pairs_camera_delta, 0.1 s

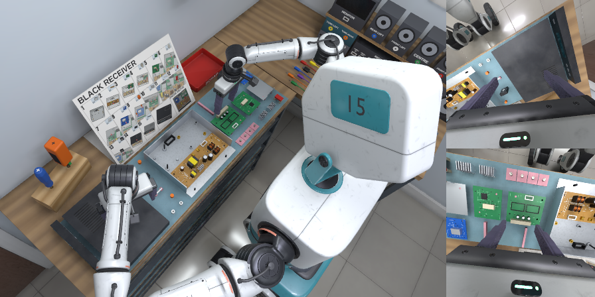R 5 -173 1271, -14 48 87, -61 64 -46, 80. L -278 174 973, -18 41 89, -84 40 -36, 128. Base. Camera 1109, 14 -48 -87

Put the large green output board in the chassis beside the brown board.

R: position x=-2 y=+5 z=+9 rotation rx=+0.1 ry=+0.0 rz=+0.0 | L: position x=+0 y=+0 z=+0 | base forward=+0 left=+0 turn_left=+0.0
